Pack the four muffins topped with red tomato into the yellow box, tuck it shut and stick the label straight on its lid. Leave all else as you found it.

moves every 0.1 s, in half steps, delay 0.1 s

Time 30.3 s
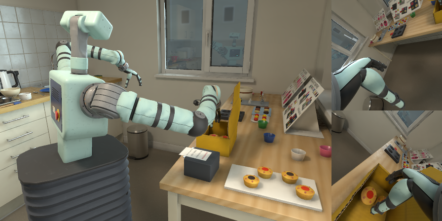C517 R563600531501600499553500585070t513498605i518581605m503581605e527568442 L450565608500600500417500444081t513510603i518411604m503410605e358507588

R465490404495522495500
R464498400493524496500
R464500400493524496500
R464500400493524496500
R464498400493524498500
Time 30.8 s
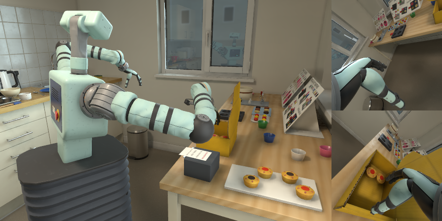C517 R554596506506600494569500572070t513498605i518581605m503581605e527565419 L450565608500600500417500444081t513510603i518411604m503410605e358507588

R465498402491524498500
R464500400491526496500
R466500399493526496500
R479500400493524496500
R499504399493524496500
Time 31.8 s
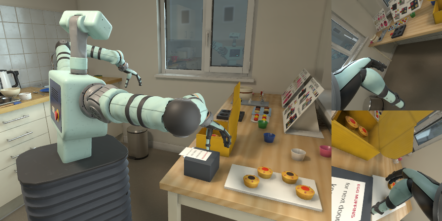C517 R553599454508598481593500538070t513498605i518581605m503581605e510542382 L450565608500600500417500444081t513510603i518411604m503410605e358506588

R587516445499508498500
R587516445499508498500
R585516446499508498500
R585516446501510498500
R585516448499510498500
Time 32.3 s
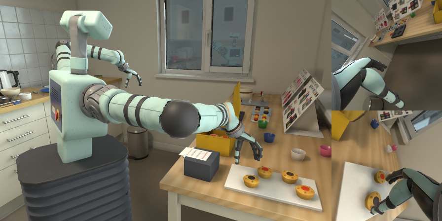C517 R577604439505598480595501530070t513498605i518581605m503581605e510543381 L450565608500600500417500444081t513510603i518411604m503410605e358506588

R585516448499508498500
R585516448499508498500
R583516448499508498500
R586516450499508498500
R575514455499508496500
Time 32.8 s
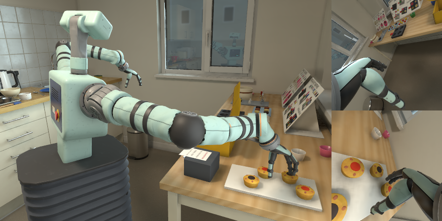C517 R601609423503598480598501522070t513498605i518581605m503581605e515553388 L450565608500600500417500444081t513510603i518411604m503410605e358506588

R557510466499506496500
R534504480
R511500495
R500498500
hold
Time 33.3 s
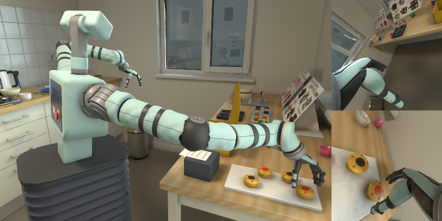C517 R615612415503598480598500518070t513498605i518581605m503581605e520559398 L450565608500600500417500444081t513510603i518411604m503410605e358506588

hold
hold
hold
R497494503
R495494504
R496496501
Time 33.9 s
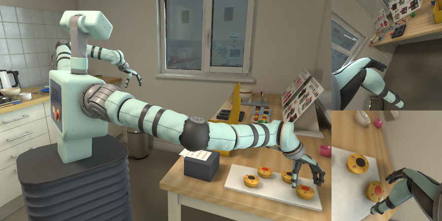C517 R615612415504598480598500518070t513498605i518581605m503581605e520560398 L450565608500600500417500444081t513510603i518411604m503410605e358506588

hold
hold
R505522503t500503500i500495500m500495500
R510544506t500509499i500489500m500489500
R507542504t500510499i500488500m500488500
R500528500t500509499i500490500m500493500
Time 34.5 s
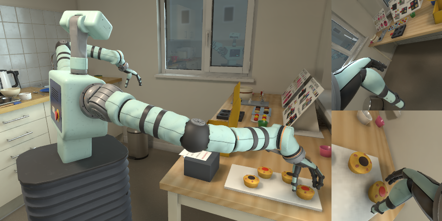C517 R616617416504598480598500518062t513501605i518576605m503576605e521563401 L450565608500600500417500444081t513510603i518411604m503410605e358506588

R498512499t500504500i500495500m500495500
Rt500505500m500497500
R496498499t500503500i500498500m500499500
Rt500507500i500495500m500498500
R498498501t501511499i500492499m500497499
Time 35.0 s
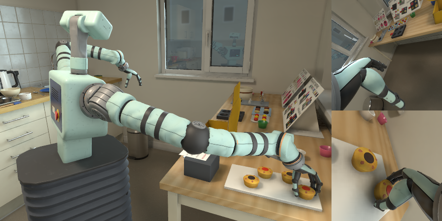C517 R616622416504598480598500518045t513510604i518567605m504567605e521565403 L450565608500600500417500444081t513510603i518411604m503410605e358506588

Rt501512499i500492499m500496499
R498496501i500492499m500495499
R498488499t500505500i500495500m500497500
R498466499t500501500i500497500
R494446502t500502500i500497500m500498500
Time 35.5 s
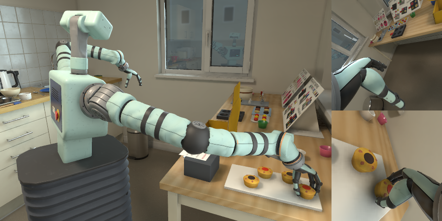C517 R616621416504598480598500518035t513516604i518562605m504564605e521564402 L450565608500600500417500444081t513510603i518411604m503410605e358506588

R475432513500498500500
R451430526500496500500t500503500i500498500
R428448539500494500500t500502500
R412472549501492502500
R407482553501492502500t500502500m500499500
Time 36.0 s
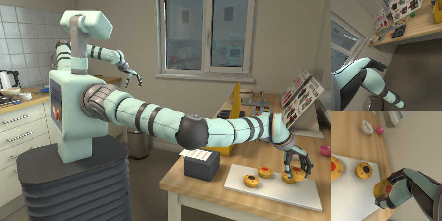C517 R607606422505598479598499521037t513513605i518562606m504564605e517555391 L450565608500600500417500444081t513510603i518411604m503410605e358506588

R407484554501492502500
R407484554503490503500
R408482552503490503500
R407482553501492502500
R407484553501492502500t500502500
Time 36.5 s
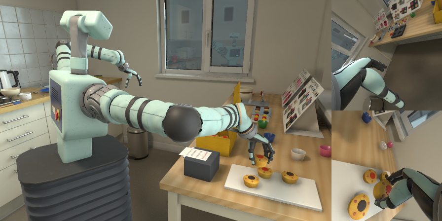C517 R582602437507598480596499529038t513513605i518563606m504564605e510545382 L450565608500600500417500444081t513510603i518411604m503410605e358506588

R408484552501492502500
R408484552501492502500
R407484554501490502500
R410484556501490502500i500499500
R420484565501492502500
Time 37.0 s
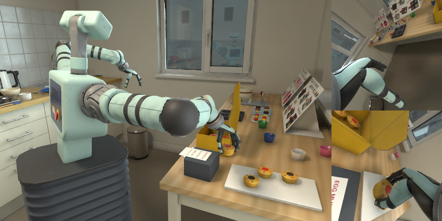C517 R557599452509598480593499537038t513512605i518562606m504564605e510542381 L450565608500600500417500444081t513510603i518411604m503410605e358506588

R439486579501494502500
R473488592501494502500
R508492597
R532496595501498502500
R546496591
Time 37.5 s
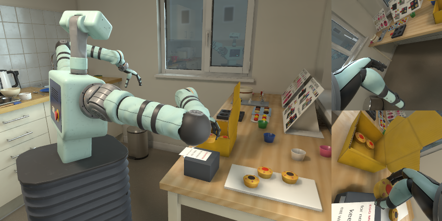C517 R547596475509598481591500542039t513512605i518563606m504564605e521556398 L450565608500600500417500444081t513510603i518411604m503410605e358506588

R551496588
R553496587
R554498585
R552498583
R543498567
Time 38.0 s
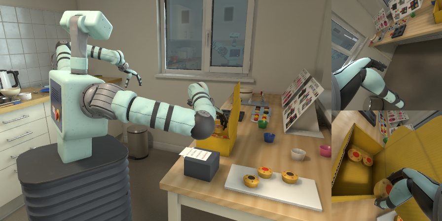C517 R561596500507598480591502542039t513512605i518563606m504564605e528563425 L450565608500600500417500444081t513510603i518411604m503410605e358506588

R532498547
R517498522
hold
hold
R501496496501500498500
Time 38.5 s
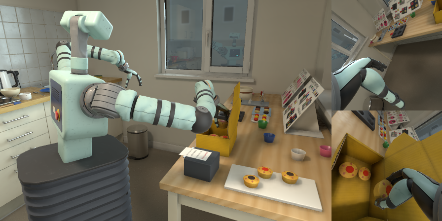C517 R568596512508598481591501542039t513512605i518563606m504564605e529564437 L450565608500600500417500444081t513510603i518411604m503410605e357507588

hold
R499498498
hold
hold
R498496494
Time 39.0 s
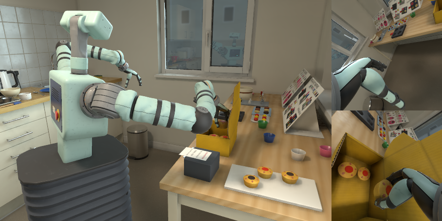C517 R569596512509598481591500542039t513512605i518563606m504564605e529564437 L450565608500600500417500444081t513510603i518411604m503410605e358506588

hold
R499496496
hold
hold
R499518496
R499542496
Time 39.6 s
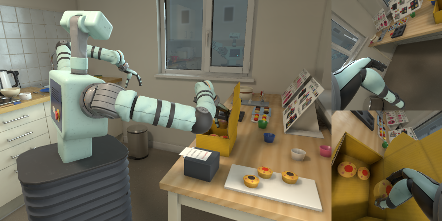C517 R569596511509598481591500542039t513512605i518563606m504564605e529564436 L450565608500600500417500444081t513510603i518411604m503410605e358506588

R499562498
R499576498
R498576499
R498568499
R499554496
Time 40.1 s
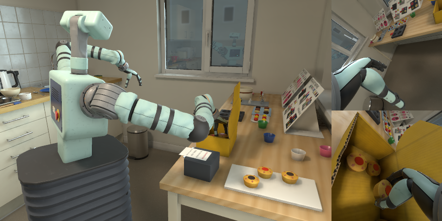C517 R569614511509598481591500542039t513512605i518563606m504564605e526572436 L450565608500600500417500444081t513510603i518411604m503410605e358506588

R497538497
R498518499
hold
hold
hold
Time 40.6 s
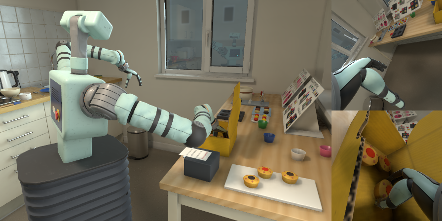C517 R569624511509598481591500542039t513512605i518563606m504564605e524576437 L450565608500600500417500444081t513510603i518411604m503410605e358506588

Rt500501500i499500500m500501500
Rt500495500i500507500m500507500
Rt500488500i500515500m500514500
Rt500487500i500516500m500515500
Ri500511499
hold
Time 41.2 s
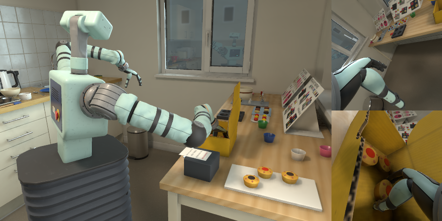C517 R569624511509598481591500542060t513503605i518576606m503576605e524576437 L450565608500600500417500444081t513510603i518411604m503410605e358506588

hold
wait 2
R499496498
R499494498
R499492496
R499478496
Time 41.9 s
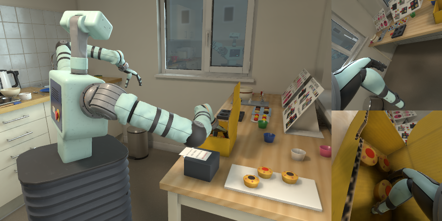C517 R569623511509598481591500542070t513498605i518580605m503581605e524576437 L450565608500600500417500444081t513510603i518411604m503410605e358506588

R499454498e510476499
R498428499
R498404499
R488400487501498502500
R470412465501494502500
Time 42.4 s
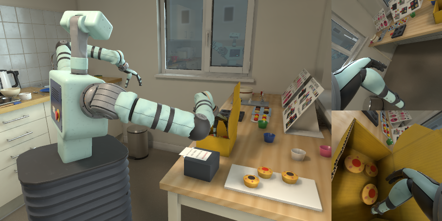C517 R568606511509598482591500542070t513498605i518581605m503581605e527570436 L450565608500600500417500444081t513510603i518411604m503410605e358507588

R451436443502490501500
R436466426503488503500
R428486418502486506500
R425490417502486506500
R425490417502486506500
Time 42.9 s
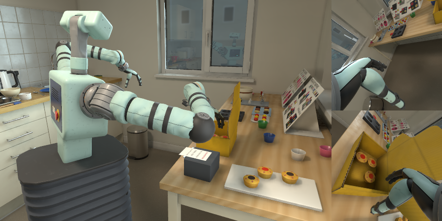C517 R552594493510598486585499552070t513498605i518581605m503581605e527563416 L450565608500600500417500444081t513510603i518411604m503410605e357507588

R425492417502486508500
R436496412504484507500
R457500402504482507500
R494510408504480507500
R543520430504480507500
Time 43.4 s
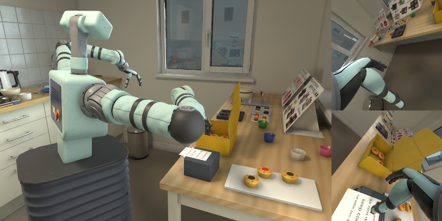C517 R537593470507599491576501565070t513498605i518581605m503581605e514549386 L450565608500600500417500444081t513510603i518411604m503410605e358507588

R581526449504482505500
R599526460503484503500
R603526466503486503500
R601528466505486503500
R598528465505486503500
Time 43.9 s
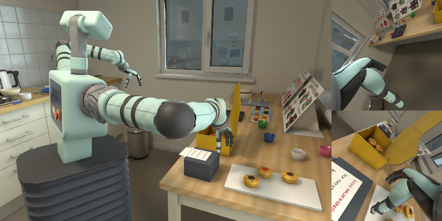C517 R560601457503600495564502577070t513498605i518581605m503581605e507542378 L450565608500600500417500444081t513510603i518411604m503410605e358506588

R598526465502486501500
R599526467502486501500
R599528469502486501500
R588526474502488501500
R566520482502492499500
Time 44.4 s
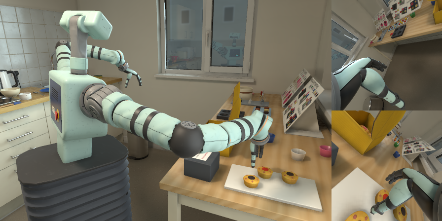C517 R588609447500600500553500585070t513498605i518581605m503581605e514559388 L450565608500600500417500444081t513510603i518411604m503410605e358506588

R539512489499494498500
R513502494
hold
R496496501
R498498501500500500500
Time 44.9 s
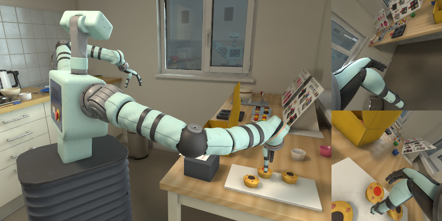C517 R596612445500600500550500587070t513498605i518581605m503581605e518564397 L450565608500600500417500444081t513510603i518411604m503410605e358506588

hold
hold
hold
hold
R496496501
R497496503
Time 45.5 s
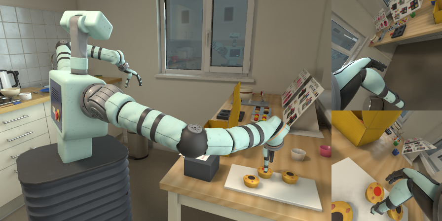C517 R596612445500600500550500587070t513498605i518581605m503581605e519565397 L450565608500600500417500444081t513510603i518411604m503410605e358506588

R496496501
hold
hold
R496522501t500501500i500496500m500497500
R495544504t500507500i500491500m500492500
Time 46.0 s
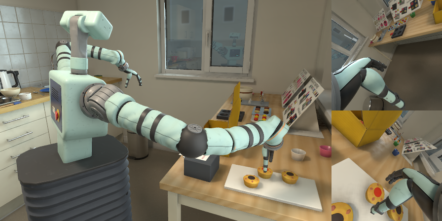C517 R595612445500600500550500587070t513498605i518581605m503581605e518565397 L450565608500600500417500444081t513510603i518411604m503410605e358506588

R497542503t500510500i500487500m500488500
R498530501t500510499i500494500m500488500
R498514499t500509499i500494500m500495500
Rt500503500m500496500
Ri500499500m500499500
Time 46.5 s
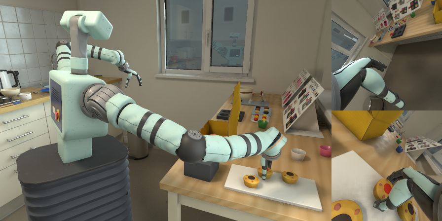C517 R595622446500600500550500587047t513509604i518569605m504568605e518570399 L450565608500600500417500444081t513510603i518411604m503410605e358506588

Rt500504500i500497500m500497500
Rt500509499i500494499m500497499
R498496501t501512498i500492499m500496499
R498494501t501511498i500492499m500495499
R498486501t500508499i500494500
